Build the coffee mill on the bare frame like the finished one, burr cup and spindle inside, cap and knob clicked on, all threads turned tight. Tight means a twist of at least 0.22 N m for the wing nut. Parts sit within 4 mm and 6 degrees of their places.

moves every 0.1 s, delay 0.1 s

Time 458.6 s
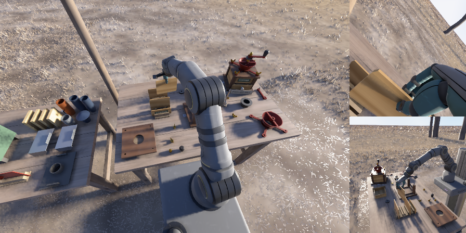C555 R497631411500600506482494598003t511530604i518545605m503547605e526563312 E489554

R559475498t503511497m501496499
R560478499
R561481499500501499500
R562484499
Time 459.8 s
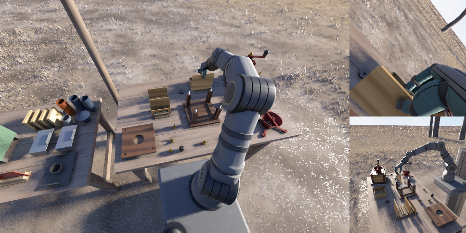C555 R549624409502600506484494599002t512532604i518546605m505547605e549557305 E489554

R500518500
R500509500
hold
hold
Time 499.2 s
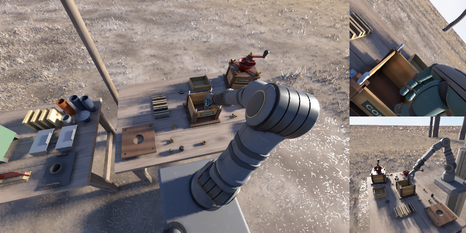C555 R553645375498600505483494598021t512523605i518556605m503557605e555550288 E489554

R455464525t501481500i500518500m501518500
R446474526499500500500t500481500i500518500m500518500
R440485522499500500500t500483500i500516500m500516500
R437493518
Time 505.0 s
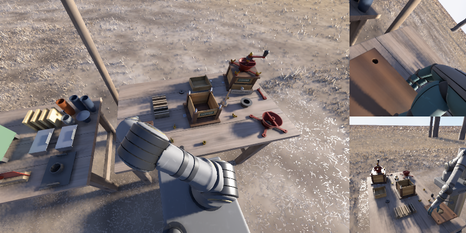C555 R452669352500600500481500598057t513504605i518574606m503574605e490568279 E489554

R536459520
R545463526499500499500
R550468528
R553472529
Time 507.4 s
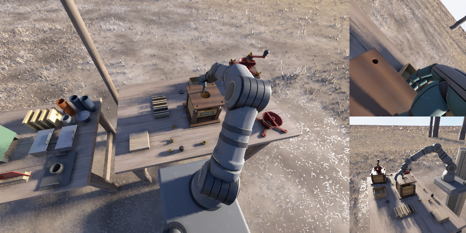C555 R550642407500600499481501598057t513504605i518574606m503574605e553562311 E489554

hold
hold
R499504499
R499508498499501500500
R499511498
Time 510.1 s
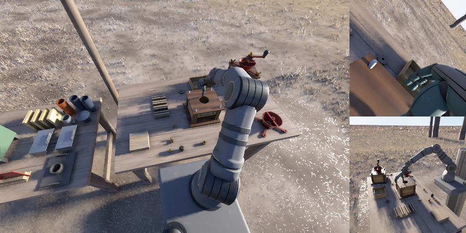C555 R550645406501600499482501598067t513500605i519579606m504579605e553563312 E489554

R500474500t500488498i499510499
Rt500493499
hold
hold
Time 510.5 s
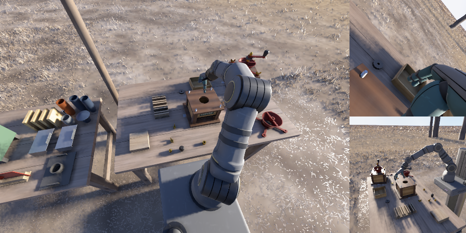C555 R550639406500600499482501598081t513489603i518588605m504589605e552561310 E489554

Rt500501500
Rm499501500
B499495500
B497485500
B494473500
B492462500
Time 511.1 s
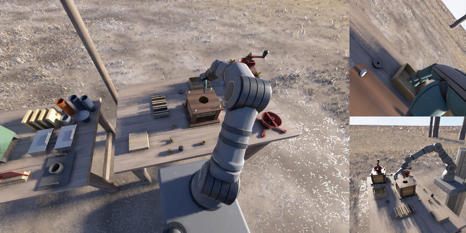C555 R550639406501600498481502598081t513490603i518588605m503590605e553561310 E489554

B491453500
B489446501
B488440501
R501499500 B487435500
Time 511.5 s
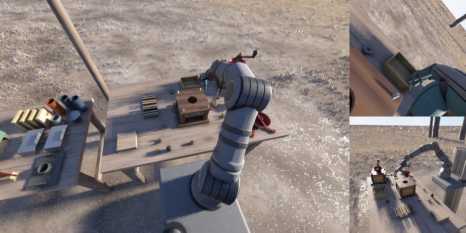C555 R550639406501600498482502598081t513490603i518588605m503590605e552561309 E489554

B487433500
B486433500
B487435500
B488439500
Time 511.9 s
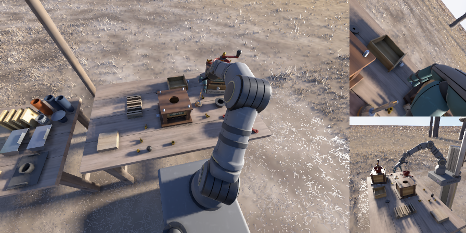C555 R550639406500600498481502598081t513490603i518588605m503590605e555561310 E489554

B489445501
B490453501
B492461500
B494471500
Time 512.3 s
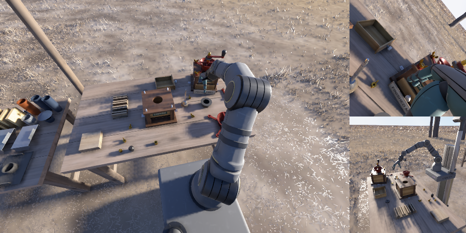C555 R549639406500600498481502598081t512490603i518588605m503590605e551561310 E489554

B496482500
hold
hold
hold
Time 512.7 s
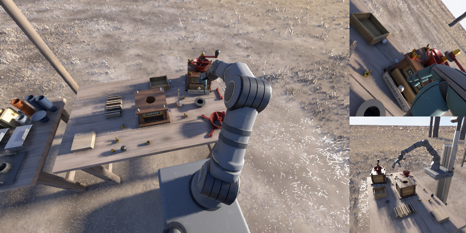C555 R549639406500600498481502598081t512490603i518588605m503590605e551561310 E489554

hold
hold
hold
hold
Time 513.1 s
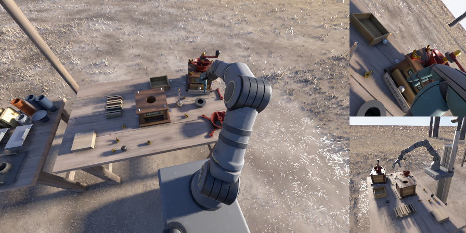C555 R550639406500600498481502598081t512490603i518588605m503590605e552561310 E489554

hold
R504514503500496500500
R507530505501493500500
R509546506501489501500
R509553506502487501500
R507557504502486501500
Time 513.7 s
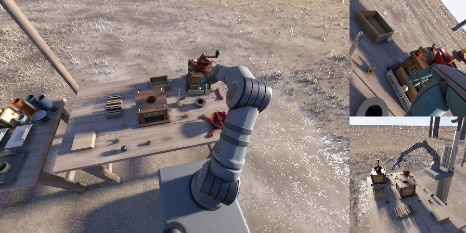C555 R552647408501600499474501597081t512490603i518588605m503590605e556566313 E489554

R505555503502487501500
R503547501501490501500
R501536500501493500500
R500521500
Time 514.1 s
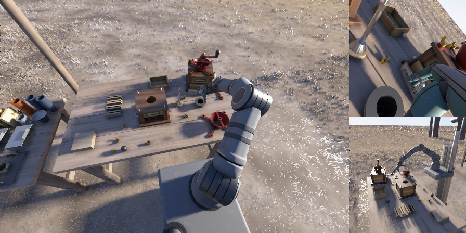C555 R554668409499600501459499591081t512490603i518588605m503590605e567581320 E489554

hold
hold
hold
hold
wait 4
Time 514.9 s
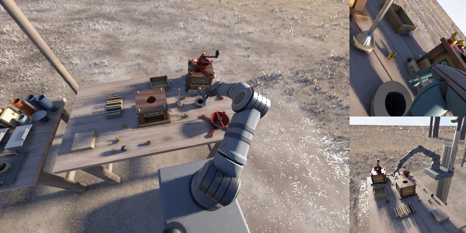C555 R553672409500600501457499590081t512490603i518588605m503590605e568582320 E489554

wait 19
R501508500
R501516501500500501500
R500520501
R500517500
R500511500
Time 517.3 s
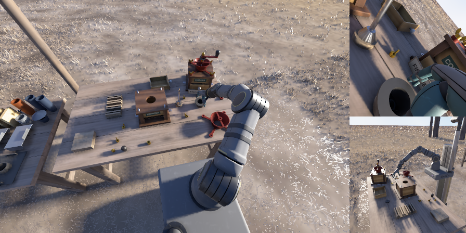C555 R554676409499600501457498590081t512490603i518588605m503590605e569586321 E489554

R500505500
hold
hold
hold
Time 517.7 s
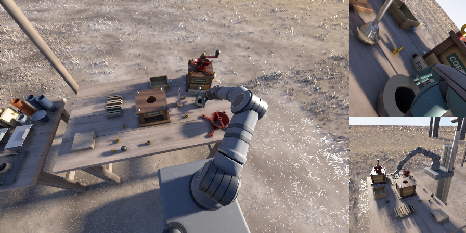C555 R553679409499600501457498590081t512490603i518588604m503590605e569587322 E489554

Rt500510502i500499500m500495500
hold
Rt500509501m500495500
Rt500501500m500495500
Rm500495500
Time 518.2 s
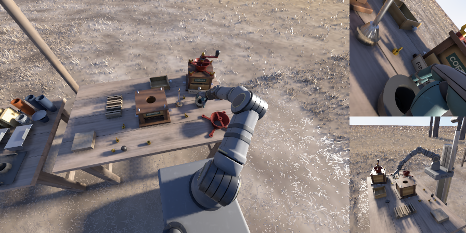C555 R553679409499600502457498590078t512495604i518588605m503584605e569587322 E489554

Rm500495500
Rm500495500
Rt500502501m500495500
Rt500507502i500497501m500499500
Rt501521502i500490502m500497500
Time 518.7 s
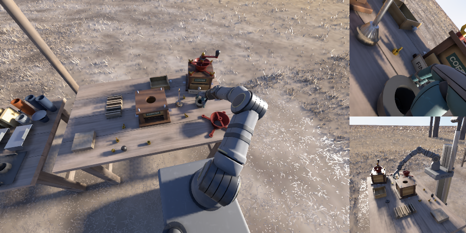C555 R553679409499600501457498590077t512493604i518587605m503579605e569587322 E489554

Rt501533500i499483503m500493499
Rt502536498i499480503m500490499
Rt502535499
hold
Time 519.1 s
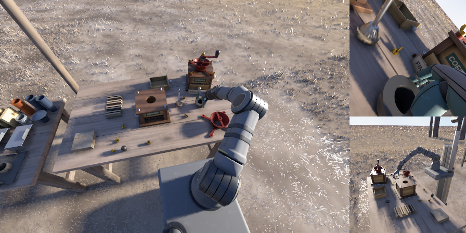C555 R554678409499600502457498590072t512497604i518585606m503578605e569587322 E489554

Rt502534499
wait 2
R499494500
R499487500
R499487501
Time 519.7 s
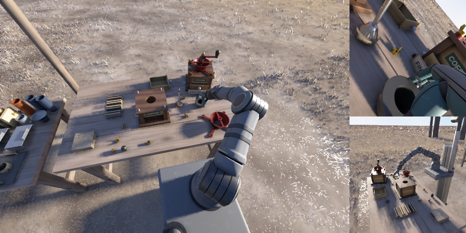C555 R553678409498600501457498590072t512496604i518584606m502578605e569586321 E489554

hold
R500496500
R500496500
hold
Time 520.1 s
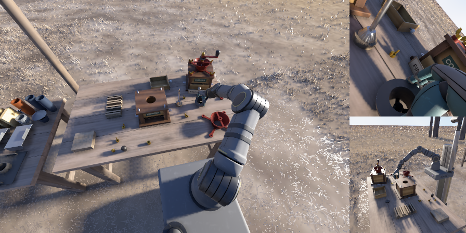C555 R553675409499600501457498590070t512497604i519582606m502578605e569585321 E489554

hold
R497481495499496502500i497485502m503490499
R492465490498492504500
R483452481497488506500
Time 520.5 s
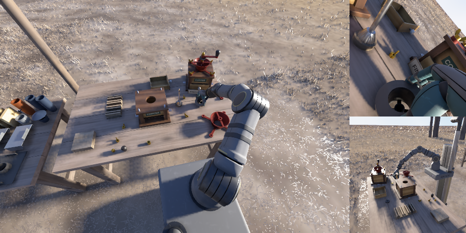C555 R553674408498600501456499590069t512498605i519582606m502577605e569584320 E489554

R473451474496487507500t502524494i500488498m501488499
R462456470495486507500t502527488i500476490m500474496
R457461471495486507500t499492501i501496497m499489501
R467474479496490505500t498490504i501490499m500502501
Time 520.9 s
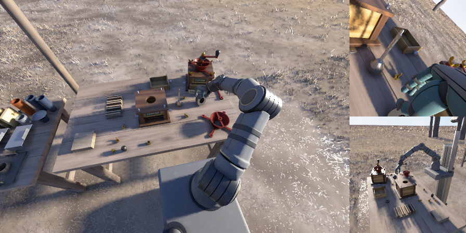C555 R544657401491600496443498582009t515537600i517555606m504561604e569574314 E489554

Rt498488506i501501502m500504502
Rt499497502i500496500m500496500
Rt500502500i500493499m500495500
R500500500500500500500t500504500i500495500m500495500
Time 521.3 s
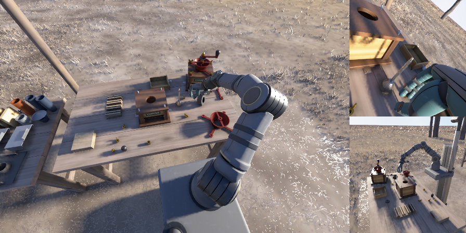C555 R536651396487599492436498577013t513528604i518550605m503557605e568570311 E489554

Ri500495500m500496500
Rt500503500i500496500m500495500
Rt500504500m500495500
Rt500496500i500503500m500501500
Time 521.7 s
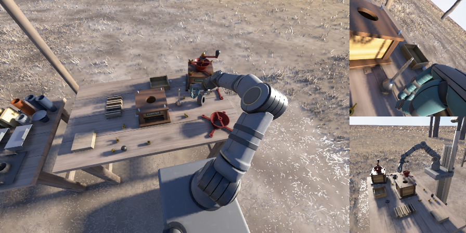C555 R536651396487599492436498577003t513532604i518544606m503550605e568570311 E489554

Rt500490500i500515500m500508500
Rt500484500i500521500m500514500
Rt500482500i500521500m500517500
Rt500481500i500519499m500518500
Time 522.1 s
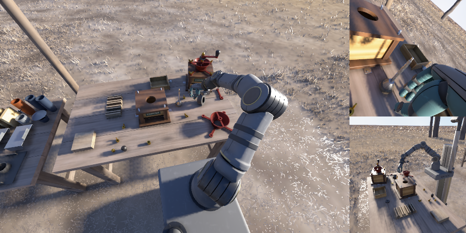C555 R536651396487599492436498577018t513525604i518555606m503556605e568570311 E489554

Rt500481500i500517499m500518500
Rt500481500i500518500m500518500
Rt500486500
hold
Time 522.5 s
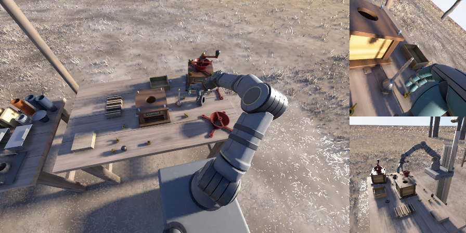C555 R536651396487599492436498577064t513502605i518578606m503578606e568570311 E489554

hold
hold
hold
R502495502499505500500
R505491505498511500500
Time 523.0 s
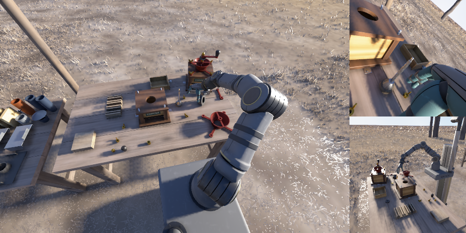C555 R536651396487599492437498577078t513494605i518585606m503584605e568570311 E489554

R510490509497516500500
R514492513497519500500
R517497516496521500500
R518500517496522500500
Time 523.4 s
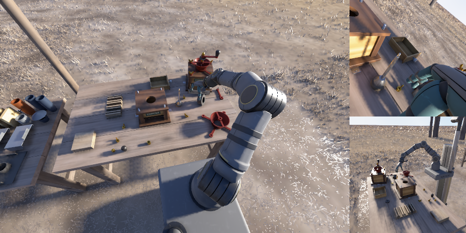C555 R540648399485599491453501588078t513494605i518585606m503584605e565568311 E489554

R519503517496523500500
R519505517496523500500
R518507516496522501500
R517508516496522501500
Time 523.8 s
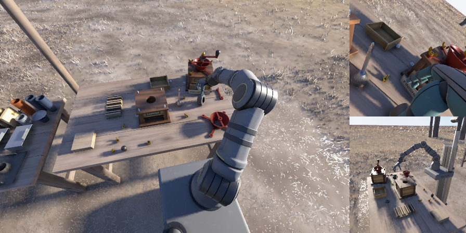C555 R547649405482598490482506598078t513494605i518585606m503584605e560568314 E489554

R517510515496522502500
R516511515497522501500
R516513514497522502500
R515514513497522502500
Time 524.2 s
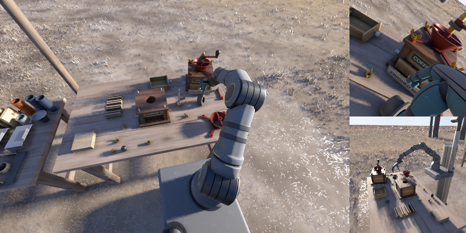C555 R552653410478597491505510599078t513494605i518585606m503584605e557570317 E489554

R514517511497522502500
R512518510497522502500
R510520508497522503500
R508522506498522503500
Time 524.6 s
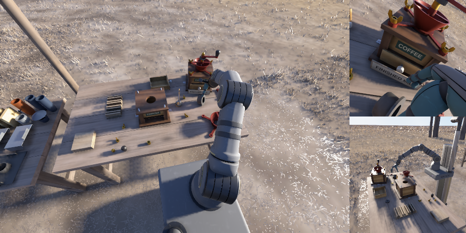C555 R557658414473596494531515594078t513494605i518585606m503584605e552575322 E489554

R505523504498518502500
R502522502499514502500
R501514501
hold
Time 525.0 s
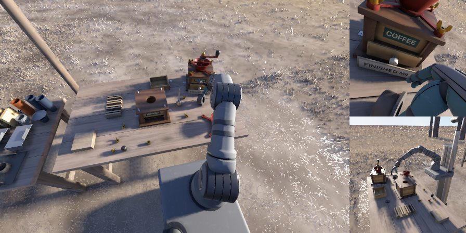C555 R558666415468595498550518585078t513494605i518585606m503584605e548579325 E489554

hold
hold
R498505499
R497509499499500499500
R495514499
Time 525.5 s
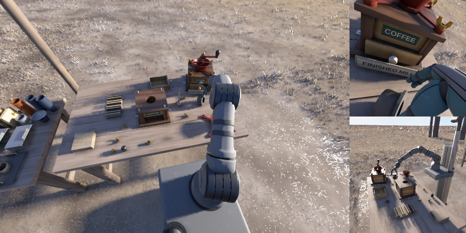C555 R558668415468595499551518584078t513494605i518585606m503584605e547580326 E489554

R495515500
R495515500
R495516499
R495516499
